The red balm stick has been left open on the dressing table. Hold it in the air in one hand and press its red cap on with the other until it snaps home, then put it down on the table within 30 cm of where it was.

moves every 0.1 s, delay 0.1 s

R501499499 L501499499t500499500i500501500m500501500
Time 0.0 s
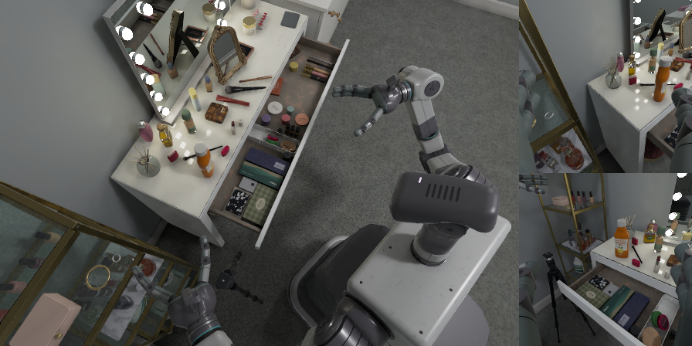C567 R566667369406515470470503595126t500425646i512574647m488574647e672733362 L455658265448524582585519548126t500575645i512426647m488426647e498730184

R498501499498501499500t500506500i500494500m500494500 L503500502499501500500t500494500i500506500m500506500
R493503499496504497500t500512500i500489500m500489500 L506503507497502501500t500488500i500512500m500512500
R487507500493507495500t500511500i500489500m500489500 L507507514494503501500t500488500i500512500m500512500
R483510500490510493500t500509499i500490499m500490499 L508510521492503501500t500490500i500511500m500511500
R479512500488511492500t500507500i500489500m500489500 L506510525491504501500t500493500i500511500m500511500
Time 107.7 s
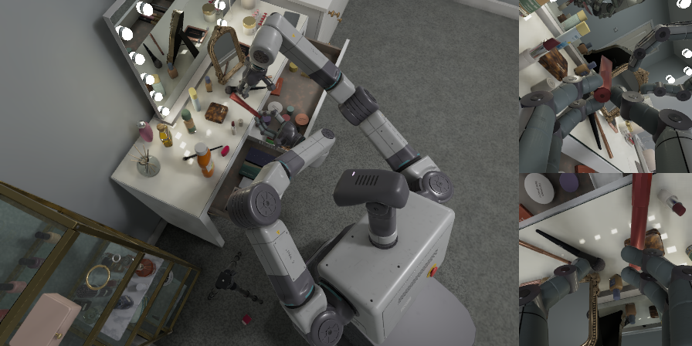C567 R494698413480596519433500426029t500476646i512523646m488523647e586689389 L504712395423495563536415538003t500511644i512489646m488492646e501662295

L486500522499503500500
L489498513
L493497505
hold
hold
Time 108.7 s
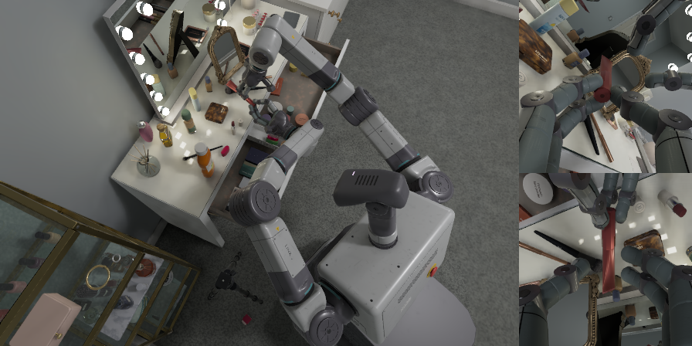C567 R493699413480596519433500426029t500476646i512523646m488523647e586689389 L499713407426496567539416538003t500511644i512489646m488492646e501666297

R498519498
R498518498
R499514498t500502500i500498500m500498500
R500509498t500504499m500497499
R501505498t500502500m500498500
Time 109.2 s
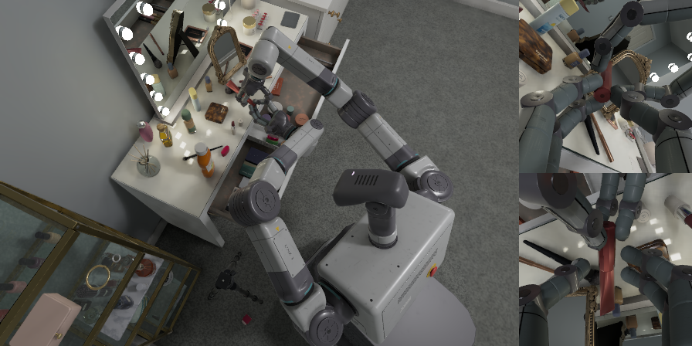C567 R493709413480596519433500426028t500477646i512522646m488522647e587696390 L499713407426496567539416538003t500511644i512489646m488492646e501666297

R501503498
Rt500499500
hold
Rt500503500i500498500m500497500
Rt500505500i500496500m500495500
Ri500496500m500495500
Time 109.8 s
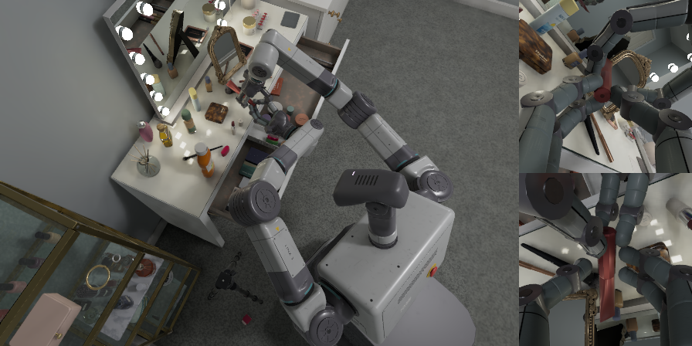C567 R493711413480596519433500426023t500479645i512520646m488520647e588697391 L499713407426496567539416538003t500511644i512489646m488492646e501666297

Rt500505500i500496500m500495500
Rt500505500i500496500m500495500
Rt500505500i500496500m500495500
Rt500501500i500499500m500499500
R500498499t500506497i500496498m500495497
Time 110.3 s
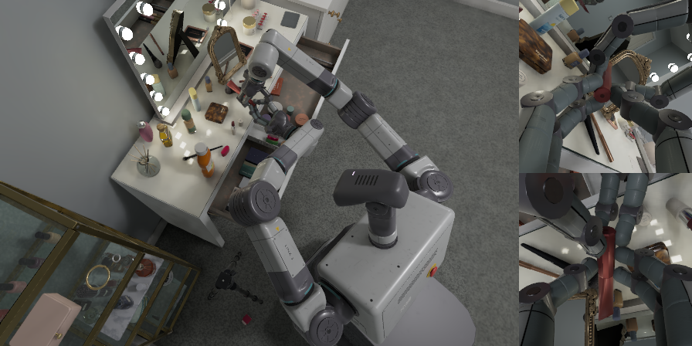C567 R493711413480596519433500426013t500485646i512516647m488515647e588697391 L499713407426496567539416538003t500511644i512489646m488492646e501666297

Rt500512495i500492497m500491496
Rt500515493i500489496m500488495
hold
Ri500489496m500488496
hold
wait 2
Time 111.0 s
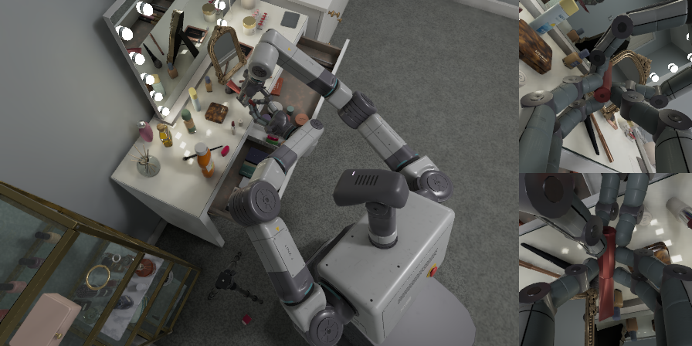C567 R493711413480596519433500426011t500486645i512515646m488514647e588697391 L499713407426496567539416538003t500511644i512489646m488492646e501666297

hold
R499497497
hold
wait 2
Lt500486494i500515493m500509496
Lt500495498i500505498m500503499
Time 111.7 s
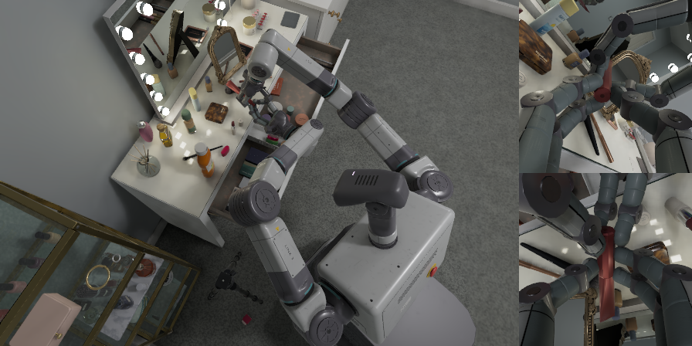C567 R492711413480596519433500426011t500486645i512515646m488514647e588697391 L499713407426496567539416538003t500511644i512489646m488492646e501666297

Lt500501500i500499500m500499500
Li500499500m500499500
Lt500501500i500498500m500498500
Lt500502500i500498500m500498500
Lt500505500i500495500m500493500
Lt500506500i500494500m500491500
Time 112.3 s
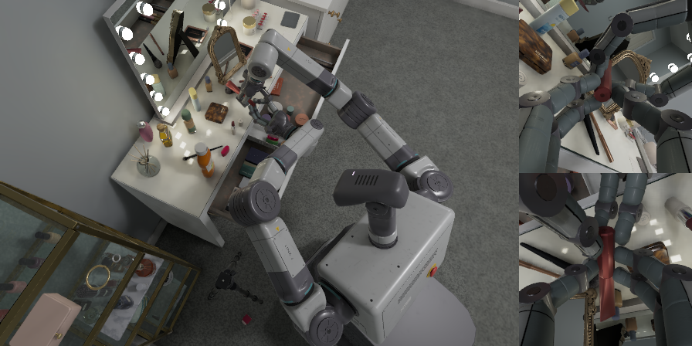C567 R492711413480596519433500426011t500486645i512515646m488514647e588697390 L499713407426496567539416538009t500514645i512487646m488489647e501666297

Lt500503500i500494500
Lt500501500i500498500m500497500
L501498498t500501500i500499500m500499500
L504499493
L508499487
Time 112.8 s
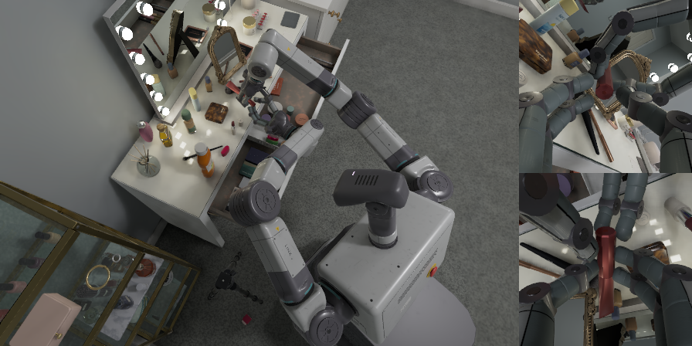C567 R492710412480596519433500426010t500486645i512515646m488513647e588697390 L499713407426496567539416538021t500519645i512481646m488481647e501666297

L511498480501499500500
R500499499 L512496473501497499500t500503500i500497500m500497500e500494498
R500501501500498500500 L508490463501493497500t500509500i500492500m500491500e497490492
R499504503500496499500 L502482455502490495500t500514500i500487500m500486500e498480487
R497508506499493499500 L497479452501490493500t500513500i500487500m500486500e497475482
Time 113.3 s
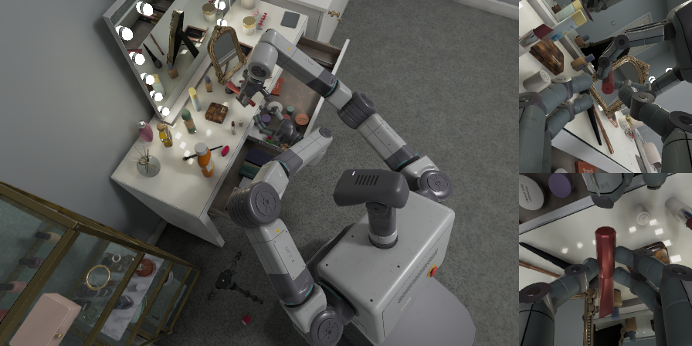C567 R492711413479596518434500425010t500486645i512515646m488513647e588697390 L504712394423497564535415538027t500523645i512478647m488479647e500662294

R495510508499490499500 L495477452500491491500m500491500e489478476
R495513511499489499500 L494478452499493489500e478483469
R494515512500489499500 L493479451498495487500e471489464
R494514512500489498500 L493479450497499486500e464495456
R494515512499489498500 L494481449495502485500
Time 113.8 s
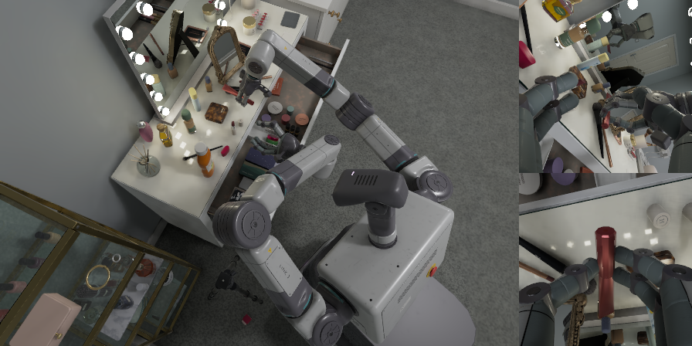C567 R490718419479597513448500414010t500486645i512515646m488513647e586698390 L502701368416512552514411543053t500535645i512466647m488466647e492650279

R494515511499489499500 L494484451495505484500
R494515509500489499500 L494487455495506484500
R495515507500490499500 L494489457494507484500e463523443
R495512505499491499500 L493490459494508484500e463536445
R496509503499493499500 L491493460494508484500e471536443
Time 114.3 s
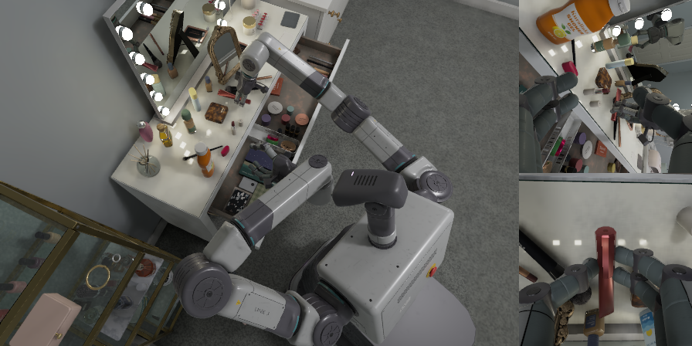C567 R486727425480598507467500405010t500486645i512515646m488513647e582697387 L499694343429541557493415551053t500536645i512465647m488465647e472652248

R499505501500495500500 L489494459494507484500
R501502499 L488496457494505484500
L486498457494504484500
L483500456494501483500
L479502455494498484500
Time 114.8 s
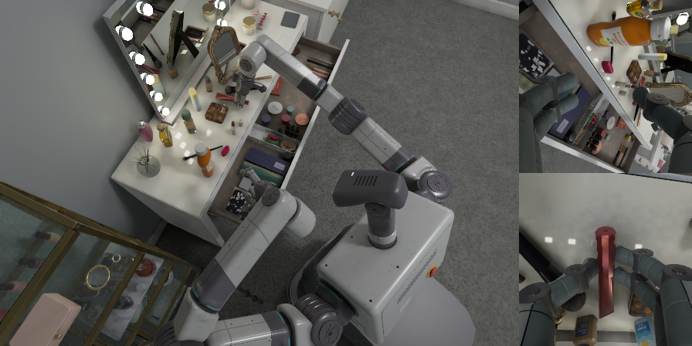C567 R484731426480598505475500403010t500486645i512515646m488513647e579696385 L492693320452566559475426562053t500536645i512465647m488465647e462670214

L477503455494495485500
L476505457493494487500
L475507458493494489500
L473509458493494490500
L473511458493494493500
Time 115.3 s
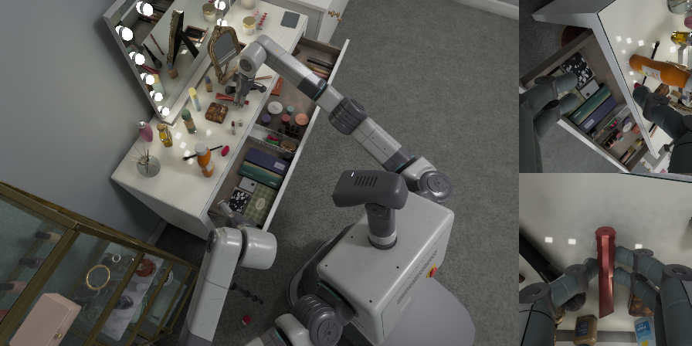C567 R484731426480598505475500403010t500486645i512515646m488513647e579696385 L479697295468582547452443567053t500536645i512465647m488465647e468686187

L474512460493495495500
L479510467494497497500
L485508477495499498500
L492504488
hold
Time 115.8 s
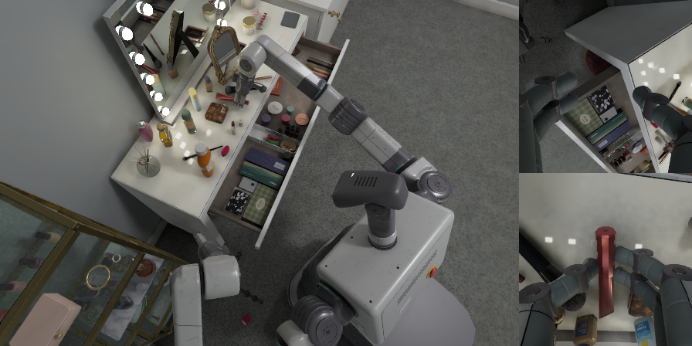C567 R484731426480598505475500403010t500486645i512515646m488513647e579696385 L466703276474590535442456569053t500536645i512465647m488465647e478695172

hold
L502498500
L501499498
R503501499 L495503491498499500500
R503504500 L488508481497499500500e507508491
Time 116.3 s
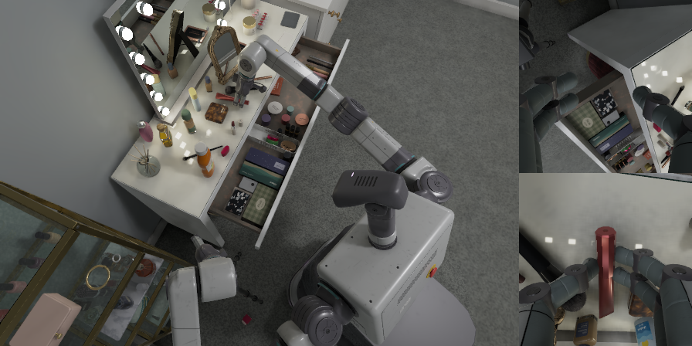C567 R484731426480598505475500403010t500486645i512515646m488513647e579696385 L466704274474590535442457569053t500536645i512465647m488465647e479696171

R503506500 L482516472496499500500e514514485
R503505499 L479522465495498499500e521517481
R503502499 L480526463495497500500e524515480
R503502500t500510496i500492497m500491496 L483530462495496500500e527516481
R502500500500500500500t500503499i500497499m500497499 L486533465496496500500
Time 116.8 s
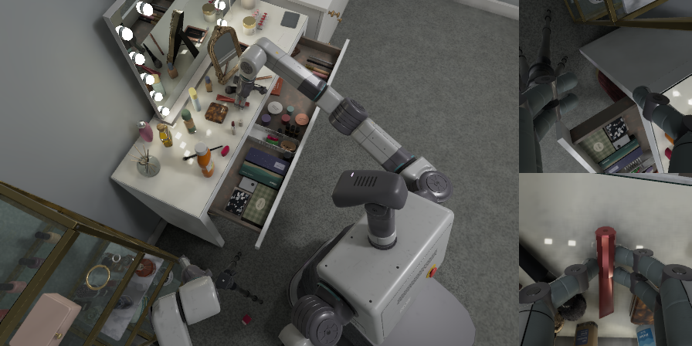C567 R485734426480598505475500403010t500486645i512515646m488513647e580699385 L455715259474593527439463570053t500536645i512465647m488465647e489704162

Rt500499500i500501500m500501500 L489536468497495500500
Rt500499500i500502500 L492539469497494500500
R502499499t500499499i500503500m500502500 L495540471498493500500e530509488
Rt500499500m500503500 L497543472498492500500e530510489
Rt500495500i500507501m500507500 L499544474498493500500e528506491
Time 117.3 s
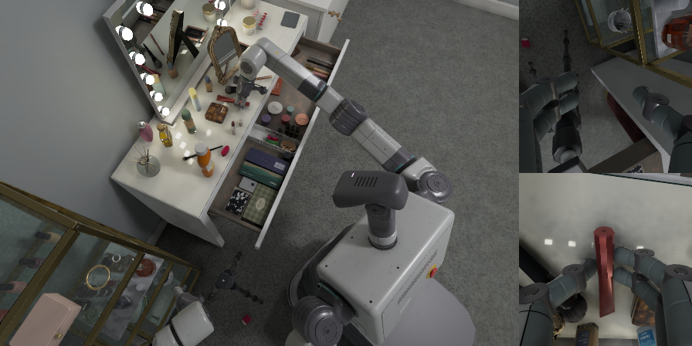C567 R485734426481598505475500403014t500483646i512516646m488515647e580698385 L449736241472594518432467566053t500536645i512465647m488465647e508711152

Rt500494500i500509501 L502544477498493499500e524502493
R502499499i500505501 L504545480498493498500e520502494
R502494500i500501500 L506546482498494498500e515499497
R502487500i500501501 L508547483497495498500e511496497
R502481498500498500500 L511548485496495497500e504496498
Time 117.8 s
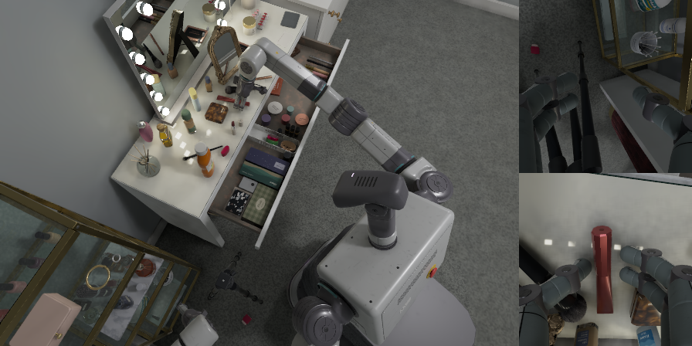C567 R485734426481598504475499403027t500478645i512522646m488521647e580698385 L449760229472595512424471558053t500536645i512465647m488465647e524714147

R502479496500495500500 L512547488496496497500e499499500
R501476492500492501500 L513547490497497496500e496499500
R501477488500489501500 L515548492498498496500e492500502
R500477484500487501500 L516546493498498496500e488498502
R500480481500487501500 L516547493498499496500e485500503
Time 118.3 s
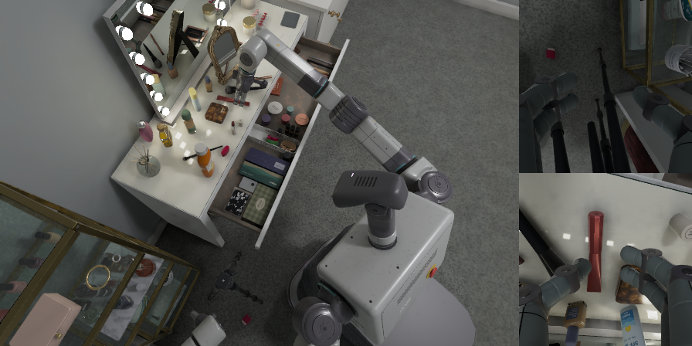C567 R484722423480598502486500401027t500477645i512522647m488522647e579692384 L456790222479598504418480554053t500536645i512465647m488465647e526713147

R499482480499488501500 L516547494499500496500e485504504
R499483480499488501500 L517548495499500495500e480503505
R498483478500487501500 L517546495500500495500e469493507
R498487477500487501500 L517548495500500496500e454484512
R497486477499487501500 L517547496500500496500e442481520
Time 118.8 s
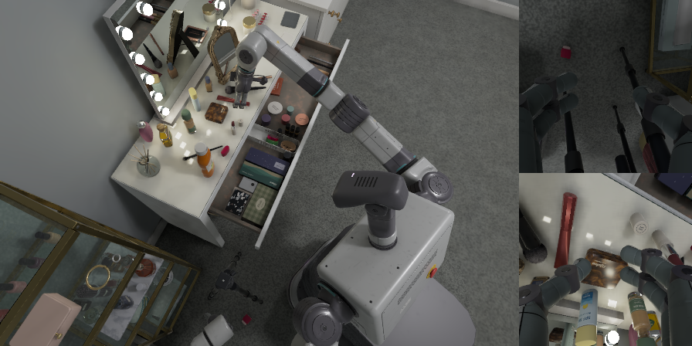C567 R483714412478598497511499401027t500477645i512522647m488522647e578690383 L465818218487599501416489553053t500536645i512465647m488465647e517712149

R498489477499487501500 L518546496500501496500e436485529
R497492477499487501500 L518547496501502496500e433491540
R496491475500487501500 L517546496501502497500e430496553
R496495475500488501500 L517546495500502497500e436508561
R496496474499487501500 L516547496500503497500e449522562
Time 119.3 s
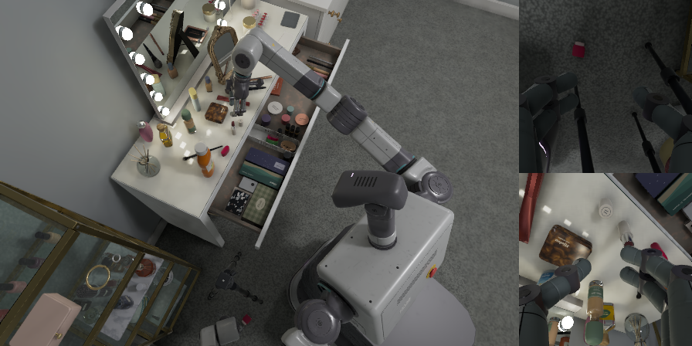C567 R480708399478597491535499406027t500477645i512522647m488522647e575689380 L474845216494600502417494555053t500536645i512465647m488465647e484705166

R496499475499487501500 L517547498500504497500e469534550
R496499474500487501500 L519549499500504497500e483543540
R496504475500488501500 L519549497499505498500e495547530
R495506476499488501500 L517547496499505499500e505547522
R496508478499487501500 L517548495499505500500e510547521
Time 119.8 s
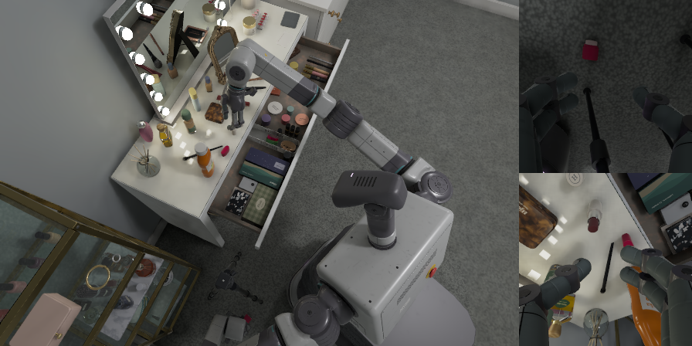C567 R476709385480597485557499418027t500477645i512522647m488522647e572692378 L483873214500600501421499561053t500536645i512465647m488465647e469723191

R496513479500487501500 L516550495499505500500e512549526
R496517482500488501500 L513548496499504500500e514547530
R496518484499487501500 L512548497499504500500e517547534
R498517489499489501500 L509541497e519541535
R500517493500491501500 L506535499e519536537
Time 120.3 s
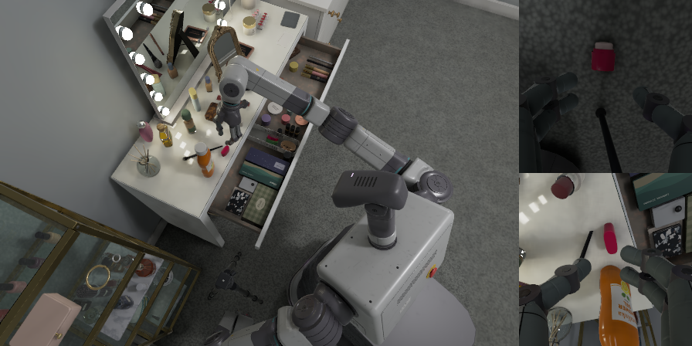C567 R473716374482596480575500434027t500477645i512522647m488522647e569697375 L491901212501600500426501568053t500536645i512465647m488465647e476749205

R501512496500492501500 L502525500e517527534
R502510499499495500500 L501515500500500501500e513519527
R502504499500498500500 L500506500e507509516
L501500500e502503508
R502498500500500500500 Le500501504
